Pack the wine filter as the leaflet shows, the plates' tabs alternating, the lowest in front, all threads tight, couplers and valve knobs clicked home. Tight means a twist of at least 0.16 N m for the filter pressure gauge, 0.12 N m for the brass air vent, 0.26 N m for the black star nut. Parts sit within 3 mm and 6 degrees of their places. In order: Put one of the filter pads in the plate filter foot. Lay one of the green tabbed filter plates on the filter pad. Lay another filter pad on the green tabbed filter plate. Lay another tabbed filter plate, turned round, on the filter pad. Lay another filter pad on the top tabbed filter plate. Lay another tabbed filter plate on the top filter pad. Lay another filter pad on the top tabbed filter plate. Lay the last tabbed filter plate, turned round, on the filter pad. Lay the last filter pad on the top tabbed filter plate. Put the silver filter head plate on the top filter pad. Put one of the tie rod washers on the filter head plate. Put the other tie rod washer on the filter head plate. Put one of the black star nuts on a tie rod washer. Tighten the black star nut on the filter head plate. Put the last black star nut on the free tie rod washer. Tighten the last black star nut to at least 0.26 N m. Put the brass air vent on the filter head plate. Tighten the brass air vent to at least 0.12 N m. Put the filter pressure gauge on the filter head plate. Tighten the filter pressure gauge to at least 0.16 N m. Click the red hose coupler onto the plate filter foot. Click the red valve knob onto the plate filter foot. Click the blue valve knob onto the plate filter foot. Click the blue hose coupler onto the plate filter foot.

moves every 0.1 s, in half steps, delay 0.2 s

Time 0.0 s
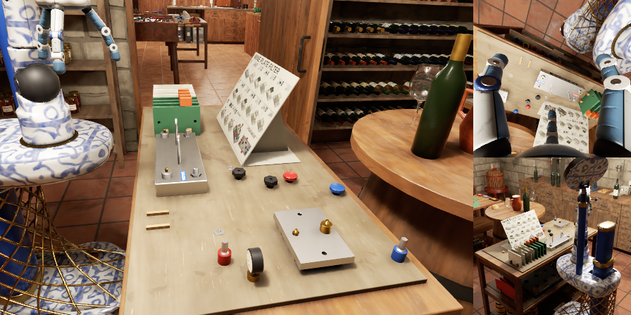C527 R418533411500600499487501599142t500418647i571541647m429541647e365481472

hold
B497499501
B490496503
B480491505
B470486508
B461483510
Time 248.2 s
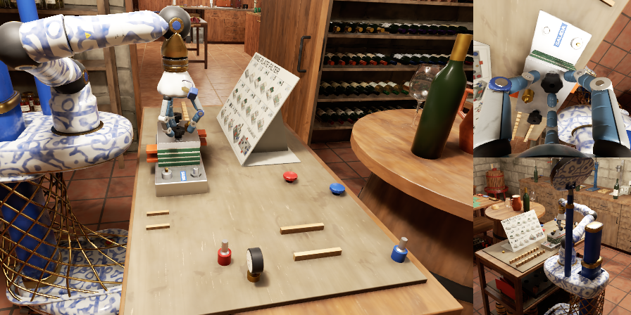C527 R463581443500600500400500495043t500470646i525515646m474515647e385532426

R500500500500528500500t500504500i496498500m504497500
R500500500500546500500t500504500i496498500m500499499
R500500500498574501500t500505498i492496497m509494496
R502500499498598501500t500518491i476487486m525484485e496470515
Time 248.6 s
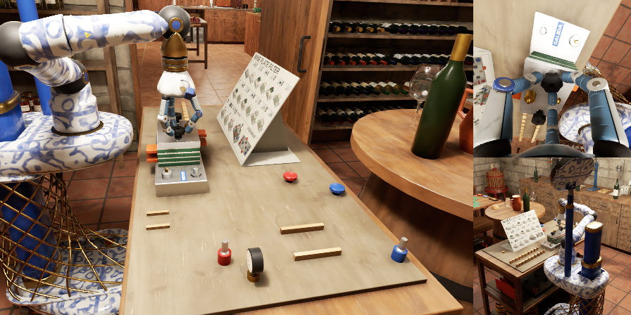C527 R463581443500600500400500506035t500474646i522513647m478514647e385531427

R501498502500612500500t500529483i464480472m538477471
R500498500500616500500t500532481i461479468m540476467
R500498500500616500500t500531481i461479468m539476467e495462521
R500496500501614502500t500530482m538475468
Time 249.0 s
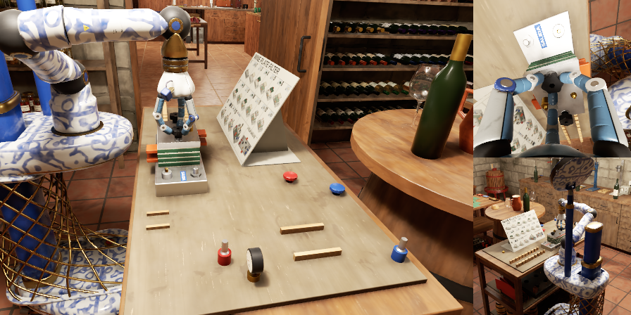C527 R463582443500600500424500565030t500477645i520511646m480513646e383525430

R500496500501614502500i460480468m537475468
R500498500498616501500i460481468e500460530
R500498500498616501500
R500496500500614500500
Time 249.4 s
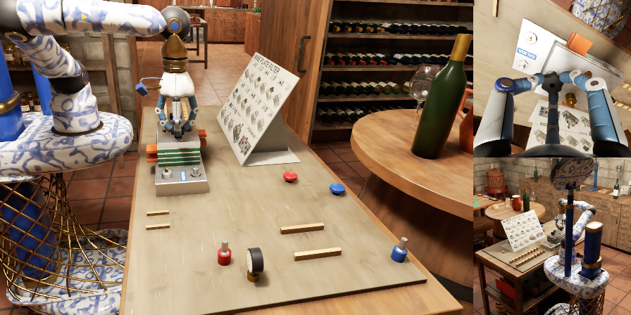C527 R463582443500600501497499600029t500478645i521510646m482513646e383517435

R501498502500614500500e503460535
R501498502501616502500
R503498500501616502500e509466536
R503498500500614503500
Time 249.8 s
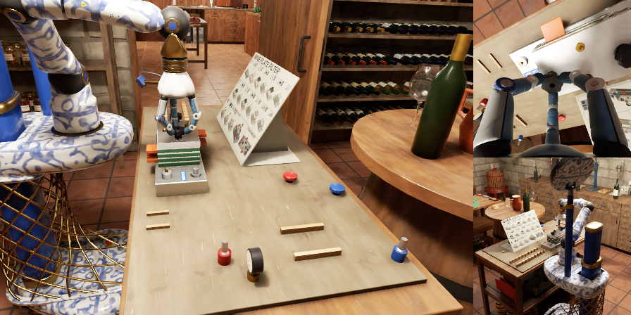C527 R463582443500600500572500570029t500477645i521510645m481513646e382509442

R500498500498614501500e510468540
R501498502498616501500
R500498500500614500500i459482468m537475469
R503498500501614502500e512478536
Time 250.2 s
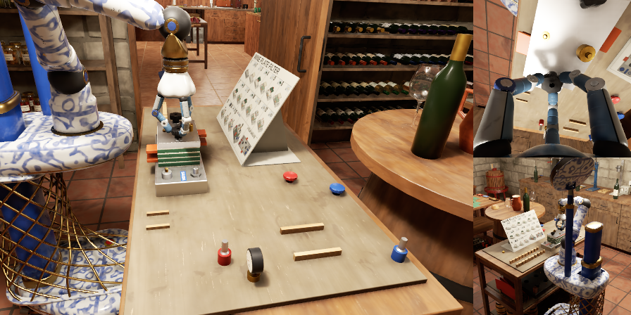C527 R463582443500600500600500494029t500477645i521510645m481513646e384501450

R502498499501614502500
R502498499500616500500e511482532
R500498500498616501500
R500498500498614501500
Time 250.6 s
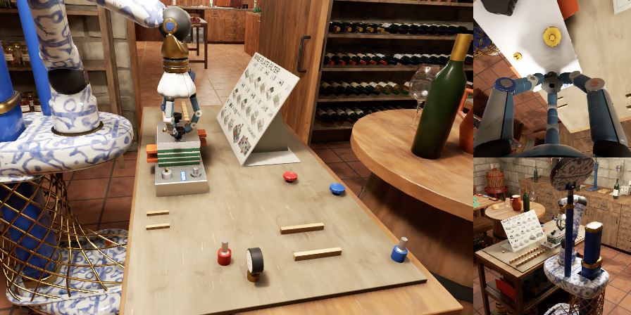C527 R463582443500600501563501422029t500477645i520511645m480512646e387496458

R501498502500614500500e511488529
R500498500500614500500
R500498500501614502500
R501500502500616503500e511492522
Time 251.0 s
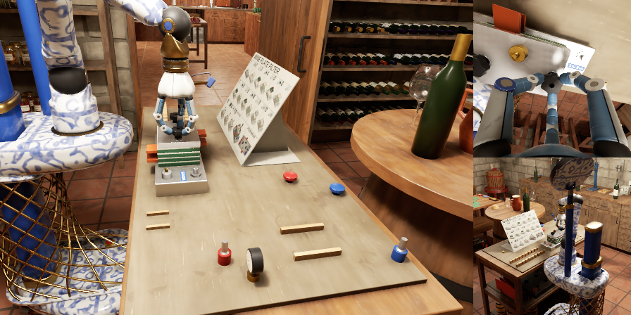C527 R463582443500600500485500401029t500477645i519511645m480512646e390493465

R501500502498616501500
R501500502498614501500
R501500502500614500500e507494517
R501500502500608500500
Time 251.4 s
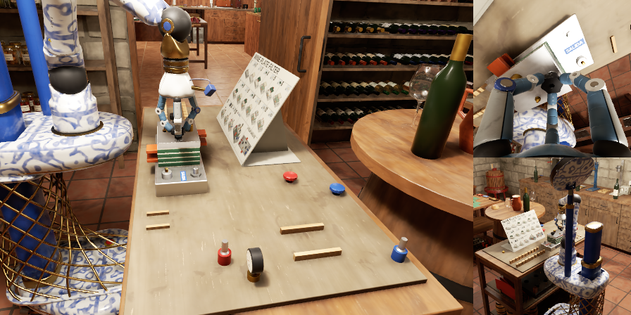C527 R463582443500600500416500445029t500477645i519511645m480512646e392491469

R501500502500568500500
R501498502498526501500
hold
hold
